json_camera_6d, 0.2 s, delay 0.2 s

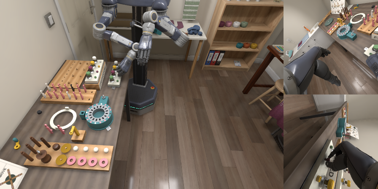R -173 -154 1163, -67 46 58, -7 74 -67, 4, tips 16 31 125, 16 57 126, 6 44 68, -10 42 60, -22 40 54. L 2 -230 959, -1 69 72, 27 -69 67, 96, tips 15 12 123, 21 -106 124, 4 -106 125, -13 -107 122, -28 -104 102. Base. Camera 1629, 1 -69 -72
{"right": {"position": [-0.173, -0.154, 1.163], "rotation": [0.735, 0.497, 0.461, -0.075, 0.735, -0.674], "gripper": 0.004, "thumb": [0.016, 0.031, 0.125], "index": [0.016, 0.057, 0.126], "middle": [0.006, 0.044, 0.068], "ring": [-0.010, 0.042, 0.060], "little": [-0.022, 0.040, 0.054]}, "left": {"position": [0.002, -0.230, 0.959], "rotation": [-0.963, -0.201, 0.179, 0.269, -0.694, 0.668], "gripper": 0.096, "thumb": [0.015, 0.012, 0.123], "index": [0.021, -0.106, 0.124], "middle": [0.004, -0.106, 0.125], "ring": [-0.013, -0.107, 0.122], "little": [-0.028, -0.104, 0.102]}, "base": [0.000, 0.000, 0.000]}

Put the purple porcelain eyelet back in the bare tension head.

{"right": {"position": [-0.173, -0.150, 1.165], "rotation": [0.740, 0.460, 0.490, -0.074, 0.780, -0.622], "gripper": 0.000, "thumb": [0.017, 0.037, 0.123], "index": [0.017, 0.050, 0.124], "middle": [0.006, 0.044, 0.067], "ring": [-0.010, 0.042, 0.059], "little": [-0.022, 0.040, 0.054]}, "left": {"position": [0.002, -0.230, 0.959], "rotation": [-0.963, -0.200, 0.179, 0.269, -0.694, 0.668], "gripper": 0.096, "thumb": [0.015, 0.012, 0.123], "index": [0.021, -0.106, 0.124], "middle": [0.004, -0.106, 0.125], "ring": [-0.013, -0.107, 0.122], "little": [-0.028, -0.104, 0.102]}, "base": [0.000, 0.000, 0.000]}
